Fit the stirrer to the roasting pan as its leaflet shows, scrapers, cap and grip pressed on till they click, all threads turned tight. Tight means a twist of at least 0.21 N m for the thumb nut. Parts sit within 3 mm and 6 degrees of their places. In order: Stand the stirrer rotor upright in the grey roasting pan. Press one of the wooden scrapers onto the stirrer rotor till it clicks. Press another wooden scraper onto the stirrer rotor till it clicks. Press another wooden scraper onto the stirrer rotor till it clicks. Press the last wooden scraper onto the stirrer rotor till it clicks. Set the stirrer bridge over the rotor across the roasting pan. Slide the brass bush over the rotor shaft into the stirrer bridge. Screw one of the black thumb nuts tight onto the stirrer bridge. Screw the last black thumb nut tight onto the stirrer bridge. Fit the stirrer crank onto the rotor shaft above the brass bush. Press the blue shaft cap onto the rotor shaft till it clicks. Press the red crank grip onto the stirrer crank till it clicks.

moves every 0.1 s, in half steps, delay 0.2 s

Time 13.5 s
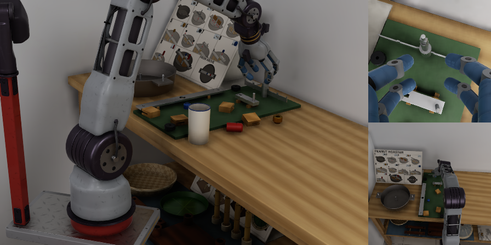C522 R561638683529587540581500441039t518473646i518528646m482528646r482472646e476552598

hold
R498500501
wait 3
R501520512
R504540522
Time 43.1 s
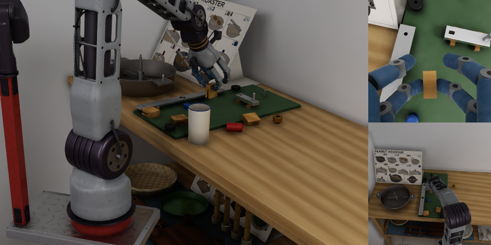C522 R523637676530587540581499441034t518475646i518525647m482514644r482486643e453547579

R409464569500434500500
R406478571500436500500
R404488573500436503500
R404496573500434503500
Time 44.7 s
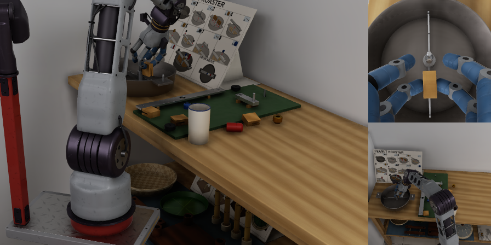C522 R470638714467586538575500566034t518475646i518525647m482514644r482486643e462551606

R499528498
R500522500
R500526500
R500528500
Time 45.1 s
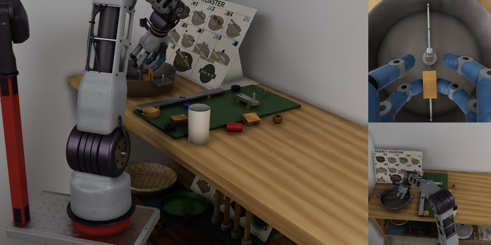C522 R470644714468587537576500565034t518475646i518525647m482514644r482486643e462552608

R500526500
R500522500
R498512501
R497510502
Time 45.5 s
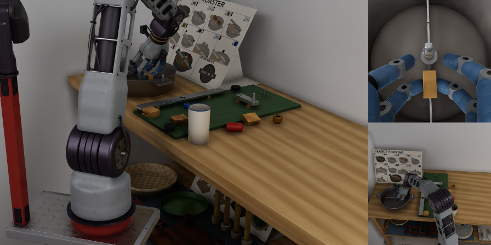C522 R470649714468587537576500565034t518475646i518525647m482514644r482486643e463553610

hold
R500510500
hold
hold
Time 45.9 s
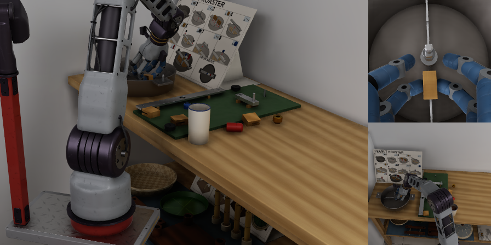C522 R470649714469587537576500565034t518475646i518525647m482514644r482486643e463553610

hold
R500504500
R500500500
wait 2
Rm500503499r500496499
Rm500508498r500491498
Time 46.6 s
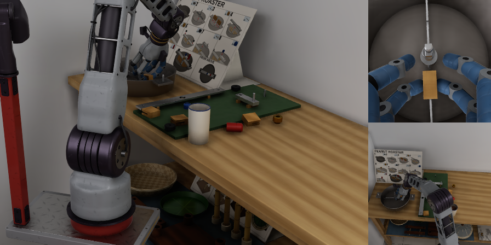C522 R470649714469587537576500565034t518475646i518525647m482514644r482486643e463553610

Rr500492498
Rm500509498r500490499
Rm500507502r500495503
Rm500503503r500501503
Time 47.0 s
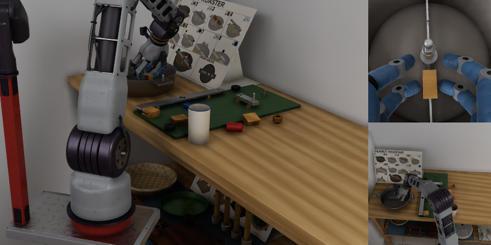C522 R470649714468587537576500565034t518475646i518525647m482522642r482477641e463553610

Rm500499503r500504503
Rm500499503r500502503
Rm500499502
hold
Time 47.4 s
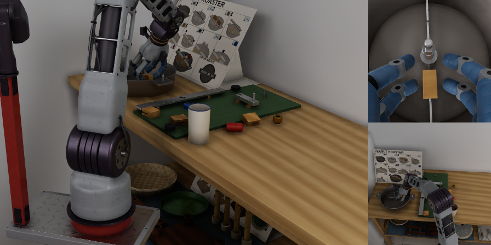C522 R470649714468587537576500565034t518475646i518525647m482525645r482478645e463553610

hold
R500480500
R500462500
R500468500
R503486500
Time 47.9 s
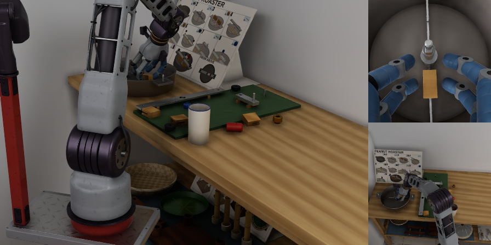C522 R470648714468587537576500565034t518475646i518525647m482525646r482477646e463552609

hold
R500498500
hold
hold
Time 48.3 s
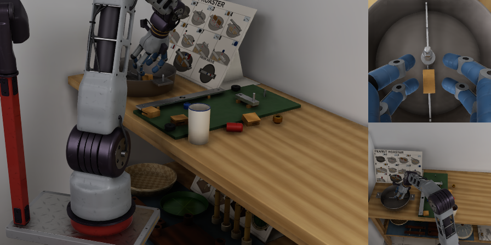C522 R470643714468587537576500565034t518475646i518525647m482525646r482477646e462552608

Rm500490500r500509500
Rm500487498r500514498
Rm500486498r500514497
Rm500486497r500514496
Rm500487497r500511497
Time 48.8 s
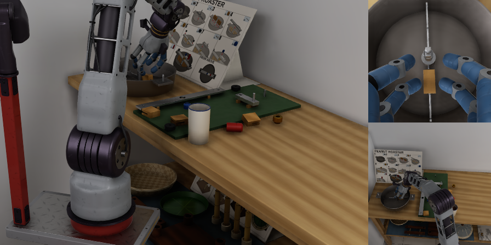C522 R470643714468587537576500565034t518475646i518525647m482515645r482486646e462552608

hold
hold
hold
hold
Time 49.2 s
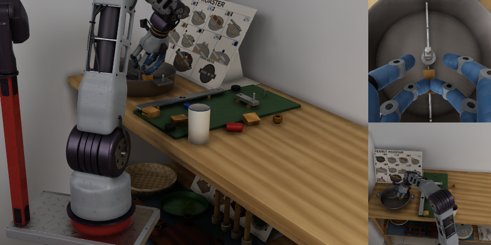C522 R470643714468587537576500565034t518475646i518525647m482506644r482494644e462552608

R500504500
R500510500
R498516501
R500522503m500492496
R498526504m500488494r500509496
R497530502m500484492r500514495
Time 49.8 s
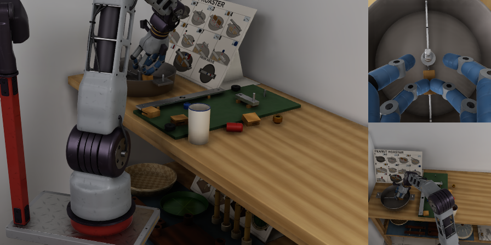C522 R470644714469587537576500565034t518475646i518525647m482506644r482494644e462552608

R497530502r500513496
Rm500485493r500512497
R497522500m500486494r500511498
R499516498r500510499
